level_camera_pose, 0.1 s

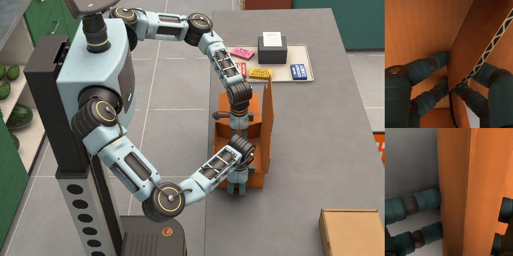R 76 1205 994, -6 98 17, 7 -16 98, 6, tips 19 -13 106, 19 9 105, -19 9 104, -19 -12 104. L 102 1186 1200, 1 100 5, 6 -5 100, 0, tips 17 7 130, 19 -6 129, -19 -3 129, -19 10 132. Base. Camera 2070, -4 68 73, 100 5 0
R519801499494598517507484598006t500500500i500500500m500500500r500500500 L526796550501600505506495600000t500500500i500500500m500500500r500500500 B500500500

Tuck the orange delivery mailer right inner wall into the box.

R519802499494599515507485599000t500508495i500489494m500490495r500513494 L526797550501600505507495600000t501475484i500535472m500531475r500459469
